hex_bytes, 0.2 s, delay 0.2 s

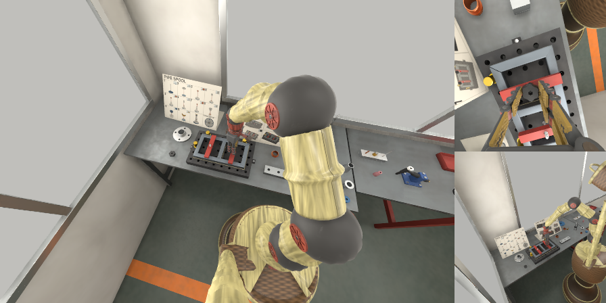R 40 779 461, 0 100 -1, -50 0 -86, 39. Base. Camera 891, 0 87 49, 100 0 0

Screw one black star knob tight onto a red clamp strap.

80380280281180ADB0C80800800800
